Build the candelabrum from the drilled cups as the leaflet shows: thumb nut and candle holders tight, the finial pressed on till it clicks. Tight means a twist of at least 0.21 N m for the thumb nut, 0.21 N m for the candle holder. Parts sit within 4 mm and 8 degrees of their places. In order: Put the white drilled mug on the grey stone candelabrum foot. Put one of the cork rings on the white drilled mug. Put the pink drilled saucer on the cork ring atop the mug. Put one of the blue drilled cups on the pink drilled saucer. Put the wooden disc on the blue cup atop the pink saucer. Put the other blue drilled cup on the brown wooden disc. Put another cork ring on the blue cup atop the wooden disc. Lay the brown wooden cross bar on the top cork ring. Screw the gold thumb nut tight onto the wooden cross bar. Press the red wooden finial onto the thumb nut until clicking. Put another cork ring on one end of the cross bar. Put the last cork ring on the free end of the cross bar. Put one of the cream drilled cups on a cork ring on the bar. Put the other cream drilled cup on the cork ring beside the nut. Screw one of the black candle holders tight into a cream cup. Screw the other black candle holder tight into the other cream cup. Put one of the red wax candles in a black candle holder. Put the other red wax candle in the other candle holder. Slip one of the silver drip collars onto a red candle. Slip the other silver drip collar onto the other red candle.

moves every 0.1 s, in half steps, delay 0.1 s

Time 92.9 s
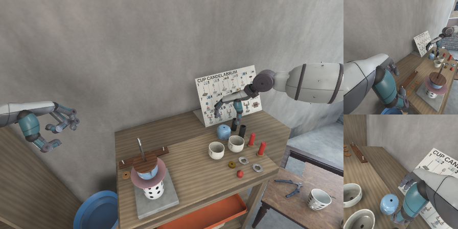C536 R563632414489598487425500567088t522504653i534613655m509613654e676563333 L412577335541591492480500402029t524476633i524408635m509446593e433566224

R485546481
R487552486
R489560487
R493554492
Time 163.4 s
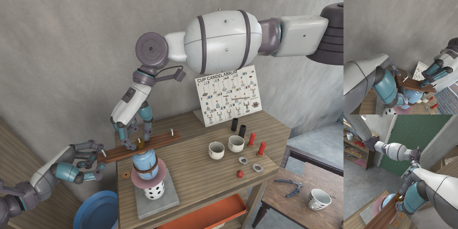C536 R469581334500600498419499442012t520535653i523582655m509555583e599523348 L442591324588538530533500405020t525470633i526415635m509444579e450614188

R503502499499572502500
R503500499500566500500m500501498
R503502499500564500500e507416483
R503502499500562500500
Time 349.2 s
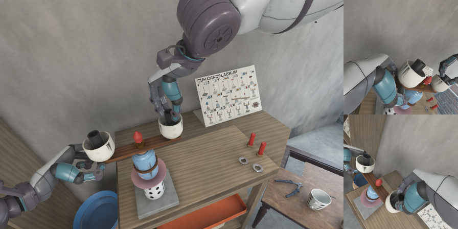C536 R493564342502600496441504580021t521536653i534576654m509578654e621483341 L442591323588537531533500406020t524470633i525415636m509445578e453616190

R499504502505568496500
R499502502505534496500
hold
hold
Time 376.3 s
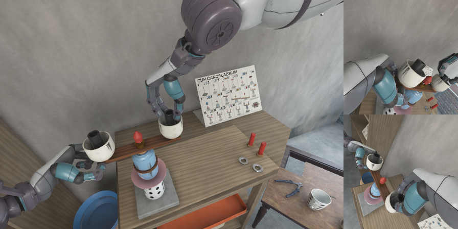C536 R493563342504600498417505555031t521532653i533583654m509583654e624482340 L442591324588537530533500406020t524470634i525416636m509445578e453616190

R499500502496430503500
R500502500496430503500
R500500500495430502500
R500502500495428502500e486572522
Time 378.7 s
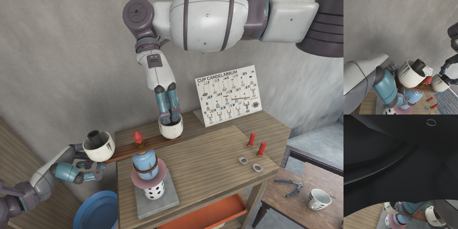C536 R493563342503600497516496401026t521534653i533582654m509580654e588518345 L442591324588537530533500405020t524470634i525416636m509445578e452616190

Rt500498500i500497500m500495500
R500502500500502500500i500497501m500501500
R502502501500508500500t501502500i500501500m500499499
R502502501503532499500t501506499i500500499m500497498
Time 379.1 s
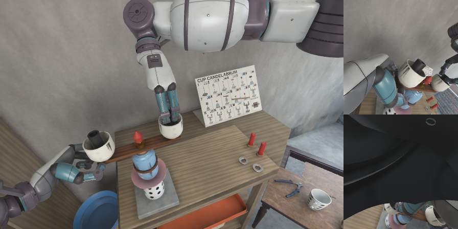C536 R493563342503600497515496401025t521533653i534579655m509578655e588518345 L442591323588537530533500405020t524470634i525416636m509445578e452616190

R502500501503562499500t501509499i500498499m500495499e564494516
R502500501503580499500t501507499i500498500m500496499
R504498502502586501500e597486518
R503500499502588501500t502507498i499497499m500495498
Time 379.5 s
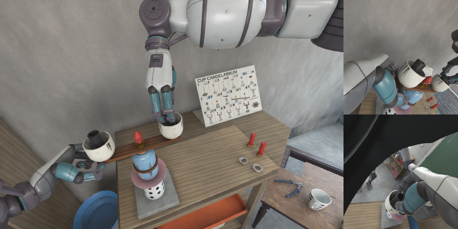C536 R493563342504600498472499404022t520536653i534580654m509577655e598517348 L442591324588537530533500405020t524470634i525416636m509445578e453616190

R503498499502588501500e597476509
R503500499502588501500t502509498i499496499m500494498
R503500499502586501500e585458498
R501500498504586502500
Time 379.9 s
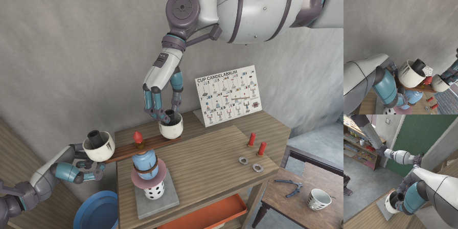C536 R493564342505600497418502443021t521536653i533579654m509576654e620510349 L442591324588537530533500405020t524470633i525416636m509445578e453616190

R501498498504584502500
R501498498504580502500e546430481
R501500498502574501500
R501500498503572499500e511420474
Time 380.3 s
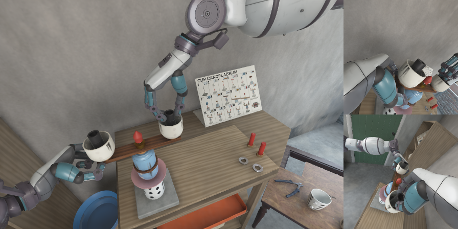C536 R493564342504600497401504490021t521536653i533579654m509576654e628501347 L442591324588537530533500405020t524470633i525416636m509445578e452616190

R501500498504570500500
R501500498504570500500e486420470
R499502497503572499500e476450481
R499500497504574497500e465470488
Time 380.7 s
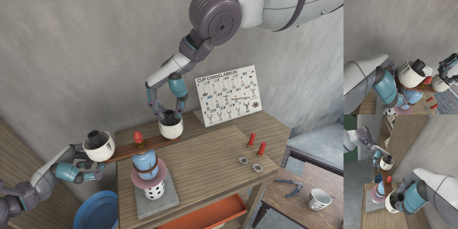C536 R493564342503600496408504539021t521536653i533579654m509576654e629486342 L442591324588537530533500405020t524470633i525415636m509445578e453616190

R498500499505578498500
R498502499506584497500
R496500498505586496500e418450472
R496500498505586496500
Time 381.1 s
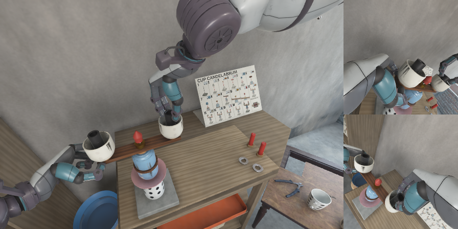C536 R493564342502600496443505582021t521536653i533579654m509576654e620480339 L442591324588537530533500405020t524470633i525415636m509445578e452616190

R498500499505564496500
hold
hold
hold
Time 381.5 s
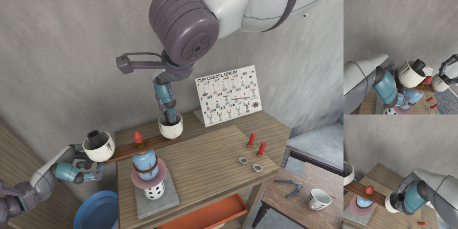C536 R493564342503600497475504597021t520536653i533578654m509576654e608474335 L442591324588537530533500405020t524470634i525416636m509445578e452616190

R496498500t502509498i500498499m499496498
Rt501504499i500499499m500498499
R496498500t500499500i500501500m501500500
R496498500500492500500m501501500
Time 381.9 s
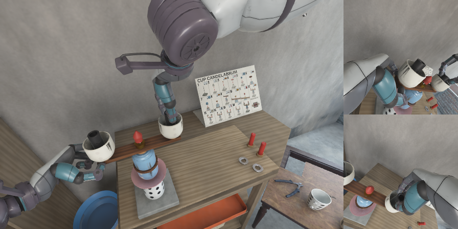C536 R493564342503600497475504597022t520535653i533579654m509576654e607474335 L442591323588537530533500405020t524470634i525416636m509445578e452616190

R496498500499458502500m500501500e542510511
R498500499496422503500t501500500i500501500m500501500
R502500501496406503500t500499500i500502500m500501500e589544529
R504502502495408504500t500496499i500505500m500505499
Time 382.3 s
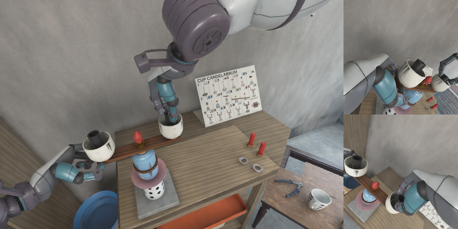C536 R492563342504600497443505582026t521533653i533580654m509579655e614476337 L442591323588537530533500405020t524470634i525416636m509445578e453616190

R502500501495416504500m499508499
R499498502495424504500t501498500m499506500e551556523
R499500502495428504500
R499500502495430504500t501501501
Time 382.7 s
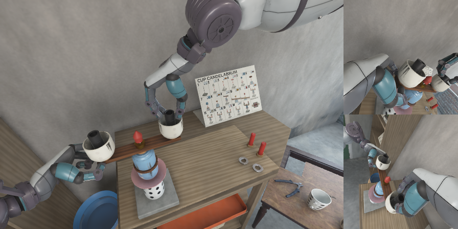C536 R492563342504600498405504531035t521530653i533584654m509586654e628489343 L442591324588537530533500406020t524470634i525416636m509445578e453616190

R502502501495430502500m500499500
R499500502495430502500e496566520
R499500502495428502500
R498502499496424503500
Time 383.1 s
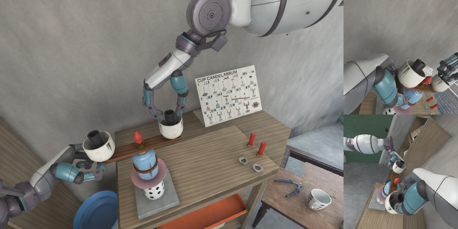C536 R493563342503600498401503488034t521530653i533584654m509585654e629499346 L442591324588537530533500405020t524470634i525416636m509445578e452616190

R498502499495418502500e451564515
R499502502496410500500
R499500502496400500500e410550504
R498502499496392500500
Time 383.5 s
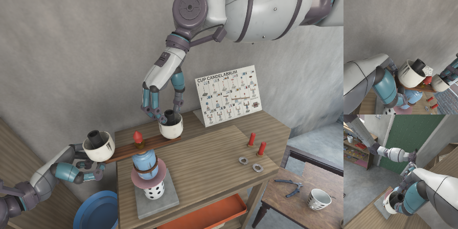C536 R493563342502600498424501435034t521531654i533585654m509585654e620512349 L442591324588537530533500405020t524470634i525416636m509445578e452616190

R498500499496390500500e380526488
R497502496496390498500
R497500496496392498500e376504473
R497502496497420496500
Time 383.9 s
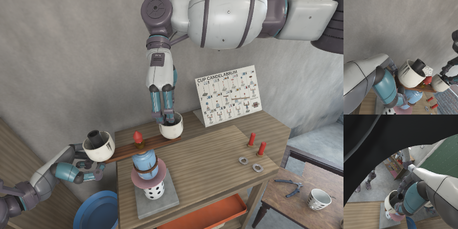C536 R493563342501600497491497400034t521531654i533585654m509585654e599519348 L442591324588537530533500405020t524470634i525416636m509445578e452616190

R498498499499462497500
hold
hold
hold
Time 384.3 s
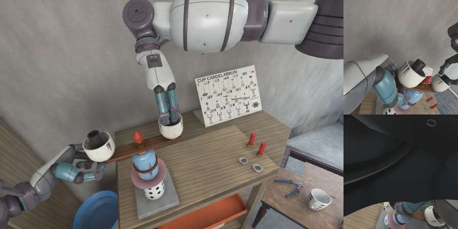C536 R492563342502600497517496401034t521531654i533585654m509585654e588519345 L442591324588537530533500405020t524470634i525416636m509445578e452616190

hold
R503500499501500498500t500503500i500499501m500498500
R506500501t500506500i500497501m500495500
Ri500496500
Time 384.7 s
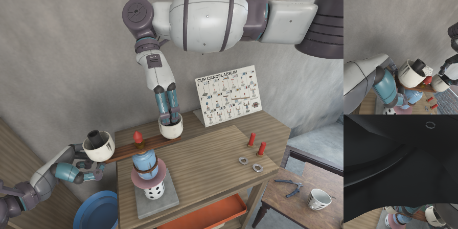C536 R493563342503600497517497401030t521533654i533584655m509583654e588519345 L442591324588537530533500405020t524470633i525416636m509445578e452616190

R502500501500502500500t500505500i500494500m500495500
Rt500500499i500494500m500495500
Ri500495500m500495500
R500502500500502500500t500504499i500499499m500499499
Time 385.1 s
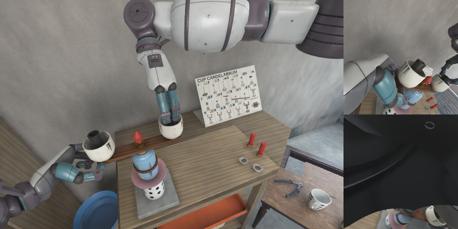C536 R493563342503600497516497401023t521535653i534579655m509579655e588519345 L442591324588537530533500405020t524470634i525416636m509445578e452616190

Rt501509499i500499499m500499499
hold
R500500500500502500500
Ri499497499m500497499
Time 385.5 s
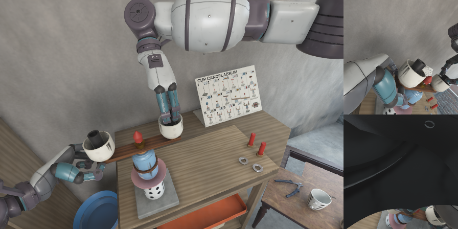C536 R493563342503600497515497401022t521537653i534579655m509579655e588519345 L442591324588537530533500405020t524470634i525416636m509445578e453616190

R501500498500506500500
R500500500500532500500e532496508
R500500500501560498500
R502500501503578499500e583492519
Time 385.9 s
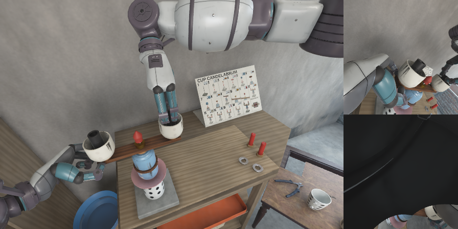C536 R493563342504600497493498400022t521537653i533579654m509579655e594519347 L442591324588537530533500405020t524470634i525416636m509445578e453616190

R502502501503584499500
R502500501502588501500e599484514
R500500500502588501500
R503500499502588501500e596470503
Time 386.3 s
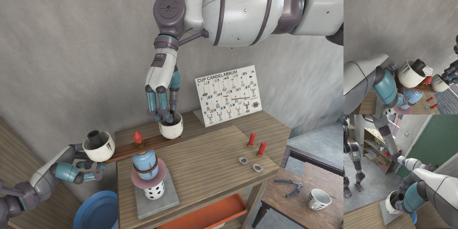C536 R493563342505600498438501421022t521537654i533579654m509579654e612515349 L442591324588537530533500405020t524470634i525416636m509445578e453616190

R501502498504586502500
R500500500504584502500e576450493
R500500500504582502500
R502502501504580502500e548430482
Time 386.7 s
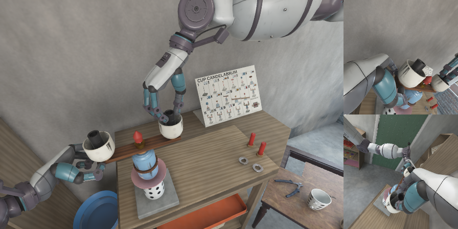C536 R493563342504600497405503470022t521537654i533579654m509579654e626506348 L442591323588537530533500405020t524470633i525416636m509445578e452616190

R500502500504576502500
R500500500503572499500
R500502500503570499500e502426476
R500502500504570500500
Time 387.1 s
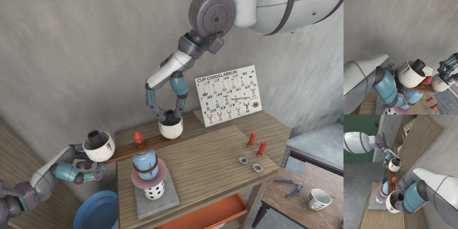C536 R493564342504600496402504521022t521537654i533579654m509579654e629491344 L442591324588537530533500406020t524470634i525416636m509445578e452616190

R502502501505572498500e480452482
R500502500504574497500e468478492
R499502502504578497500
R501502503505584496500e435458481
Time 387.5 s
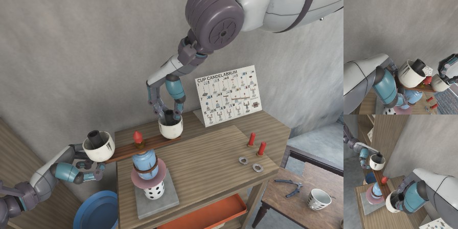C536 R493564342503600496426505567022t519537653i534579654m509579654e624484341 L442591324588537530533500405020t524470634i525416636m509445578e453616190

R499500502506586497500
R496500498506586497500t504506498m500499499e412458474
R497500501505564496500
R499500502
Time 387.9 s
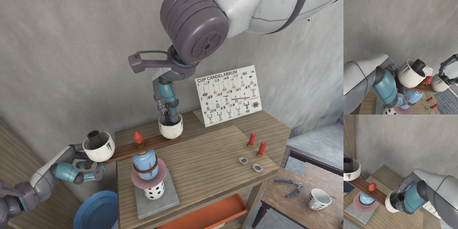C536 R493564342502600496472504596022t519536653i533579654m509578654e610477337 L442591323588537530533500405020t524470634i525416636m509445578e452616190

R499500502502508496500t506507499m500499500
hold
hold
Rt502506499
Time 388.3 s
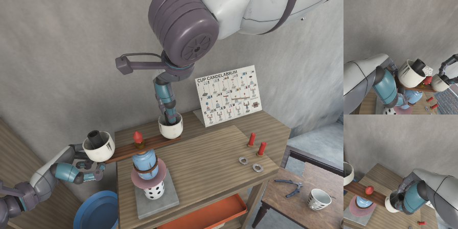C536 R493564342503600497476504597022t522536653i533579654m509578654e608476337 L442591323588537530533500406020t524470634i525416636m509445578e452616190

R497498501500498500500t501503500i500499500
Rt499500500i500501500m500501500
R497498501500492500500t500499500
R497500501497456501500i500501500e542512511
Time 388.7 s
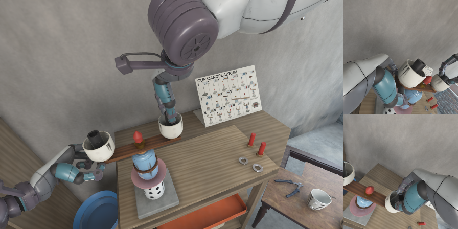C536 R493564342503600497474504597024t521535654i533580655m509579654e608476337 L442591323588537530533500406020t524470634i525416636m509445578e452616190

R499502502496420503500t500499499i500502500m500501500e577528521
R504502502496406503500t500499500i500503500m500502500e584530520
R505500503495412504500t500496500i500504500m500505500
R501498503495418504500t500497500m500504500e562544519
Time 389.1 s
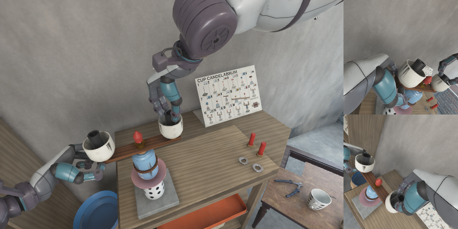C536 R493564342504600498430505571028t522533653i533582655m509581654e619480339 L442591324588537530533500406020t524470633i525416636m509445578e453616190

R499500502495422504500i500502500m500503500
R498500499495426504500
R498502499495428504500i500501500m500501500e521586529
R499500502496428503500e510606532
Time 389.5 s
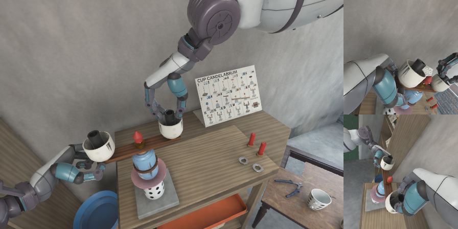C536 R493563342504600498403504525034t522530653i533585655m509584654e628490343 L442591323588537530533500406020t524470634i525416636m509445578e453616190

R499502502495426502500
R499500502495424502500
R498500499496442503500
R499500497497472501500
